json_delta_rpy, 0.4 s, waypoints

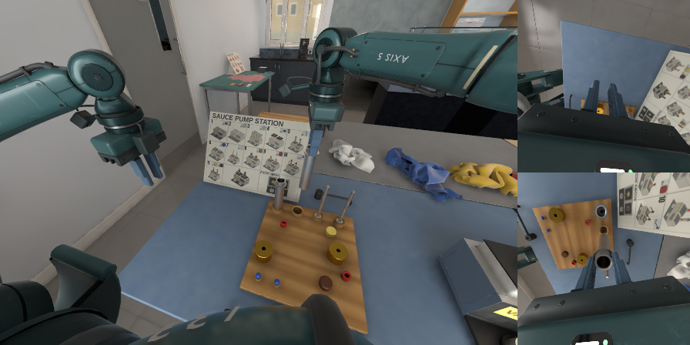R 526 11 287, 0 0 -100, 99 14 0, 29. L 327 352 260, 0 0 -100, 100 -4 0, 17. Base. Camera 111 26 518, 74 24 -63, 30 -95 0

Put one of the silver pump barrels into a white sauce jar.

{"right": {"position": {"x": -10.5, "y": -62.9, "z": 66.2}, "rotation": {"roll": 0.0, "pitch": 0.1, "yaw": 0.2}, "grip": 0.00}, "left": {"position": {"x": -0.8, "y": -0.1, "z": 0.1}}, "base": {"forward": 0.0, "left": 0.3, "turn_left": 0.0}}
